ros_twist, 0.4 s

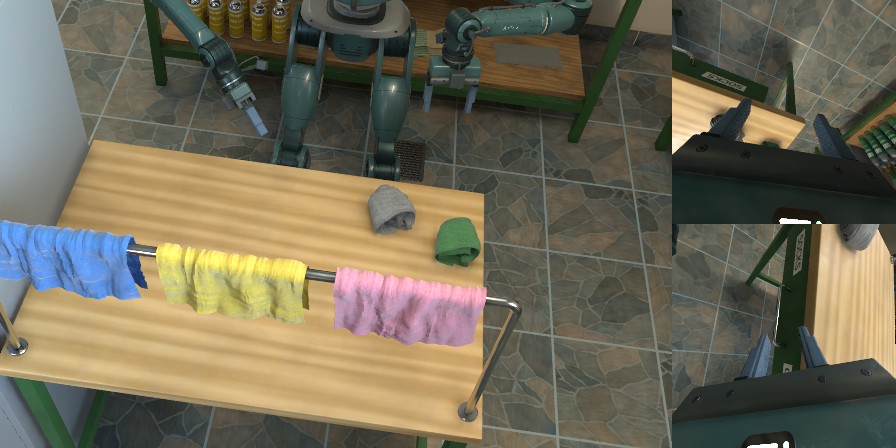R 421 -184 825, 42 59 -69, 70 28 66, 40. L 389 252 950, 17 3 -99, -17 99 0, 88. Base. Camera 1755 58 2210, -61 -2 -79, -11 99 7

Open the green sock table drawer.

right_twist: {linear: {x: 0.031, y: 0.030, z: -0.127}, angular: {x: 0.22, y: -0.27, z: -0.29}}
right_gripper: {position: 0.040}
left_twist: {linear: {x: 0.000, y: 0.000, z: 0.000}, angular: {x: 0.00, y: 0.00, z: 0.00}}
left_gripper: {position: 0.088}
cmd_vel: {linear: {x: 0.000, y: 0.000}, angular: {z: 0.000}}
